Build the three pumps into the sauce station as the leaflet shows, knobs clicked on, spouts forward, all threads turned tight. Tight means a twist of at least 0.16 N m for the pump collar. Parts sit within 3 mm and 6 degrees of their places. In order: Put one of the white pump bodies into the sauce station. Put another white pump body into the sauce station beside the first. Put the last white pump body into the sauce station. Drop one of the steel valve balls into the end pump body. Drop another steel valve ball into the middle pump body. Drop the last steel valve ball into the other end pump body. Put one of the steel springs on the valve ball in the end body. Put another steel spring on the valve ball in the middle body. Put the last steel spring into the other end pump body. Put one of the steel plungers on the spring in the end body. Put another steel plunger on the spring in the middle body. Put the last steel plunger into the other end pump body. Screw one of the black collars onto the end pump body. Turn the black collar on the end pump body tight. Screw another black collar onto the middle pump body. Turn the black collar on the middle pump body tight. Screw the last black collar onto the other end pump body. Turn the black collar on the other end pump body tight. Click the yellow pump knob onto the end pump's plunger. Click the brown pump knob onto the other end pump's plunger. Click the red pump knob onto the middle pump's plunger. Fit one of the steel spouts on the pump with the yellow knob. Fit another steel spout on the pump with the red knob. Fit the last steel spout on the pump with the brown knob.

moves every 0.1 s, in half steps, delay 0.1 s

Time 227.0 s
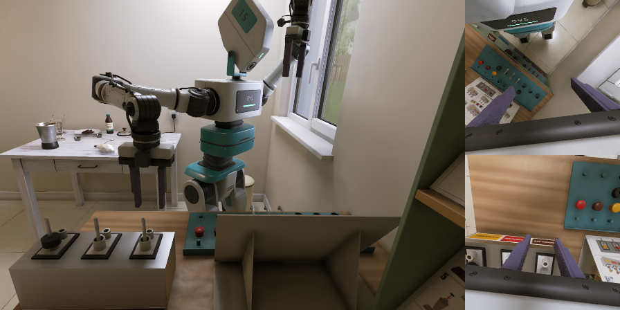C519 R451592398499600500600501502054e401518454 L565501505500600500560500580128e585468569

R587546556502466499500e522516462
R587546556502466499500e525520457
R588544554500466498500e533520450
R585544556500466498500e540522446
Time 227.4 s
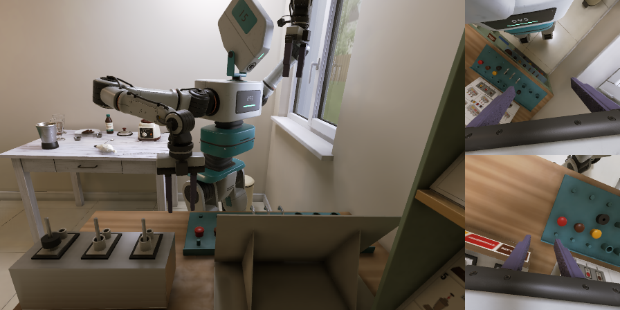C519 R470602410500600500596500528054e405521446 L565501505500600500560500580128e585468569

R585546556500468498500
R588546554500468500500
R588544554500466500500
R586542554500466498500
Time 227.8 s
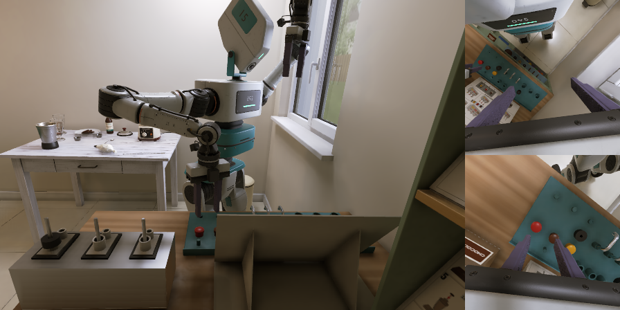C519 R489612422499600500586501551054e417527433 L565501506500600500560500580128e585468569

R580542553500468498500
R567536545500474498500
R554526534500480498500
R534518521500486500500
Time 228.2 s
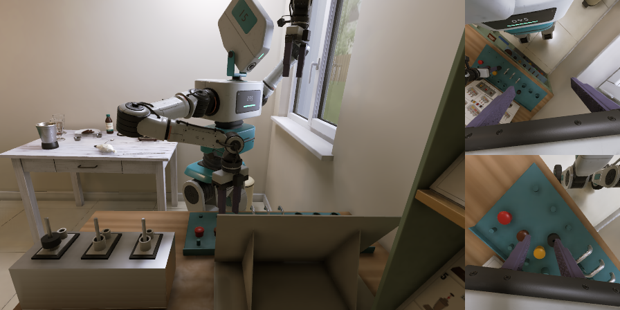C519 R506621434500600500572500569054e434537421 L565501505500600500560500580128e585468569

R519510513500492500500
R509504506
hold
R500500500
